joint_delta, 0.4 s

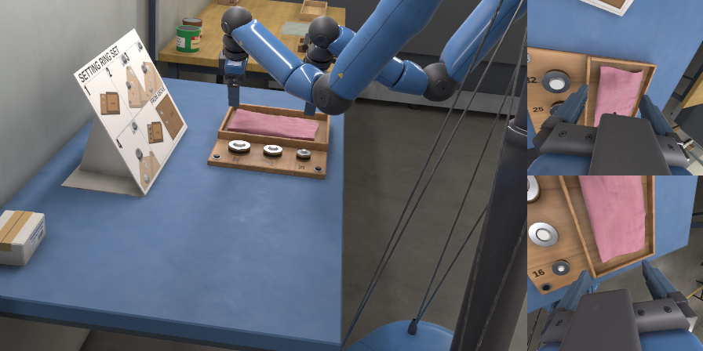R joints -47 22 94 -28 -114 -5, 471 66 158, 31 -30 -90, 57 -70 43, 94. L joints 6 25 90 21 -99 40, 627 196 158, 27 -32 -91, 58 -69 42, 94. Torso joints 732. Base. Camera -608 1342 722, 62 -65 -44, -69 -72 8

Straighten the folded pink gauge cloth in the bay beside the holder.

R523496483548517505495 L483513455464505501495 B500500500
